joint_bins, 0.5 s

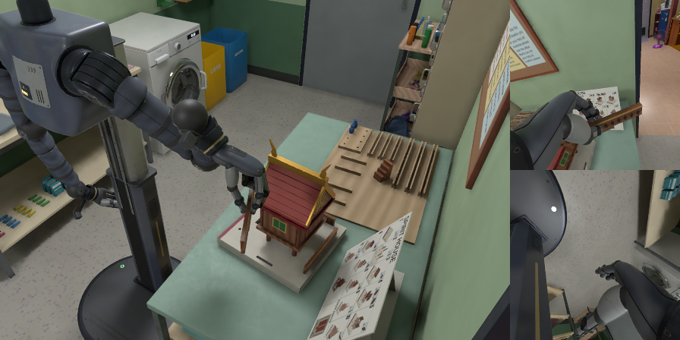R joints -6 13 -100 25 -82 31 -102, -158 -171 625, -63 68 -39, -27 -65 -71, 96, tips 15 -12 123, 21 106 124, 4 106 125, -13 107 122, -28 104 102. L joints -32 28 86 136 16 -111 66, 101 652 1246, 25 27 -93, 47 -88 -12, 3, tips 15 -38 125, 23 -56 125, 6 -56 125, -10 -43 56, -22 -42 51. Torso joints 911. Base. Camera 605 976 1821, -67 -41 -62, -53 85 1

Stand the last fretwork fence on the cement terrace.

128 128 129 127 129 128 126 255 128 128 128 128 128 128 128 128 128 128 128 128 128 128 128 128 128 128 129 128 127 128 0 128 128 128 128 128 128 128 128 128 128 128 128 128 128 128 128 128 128 146
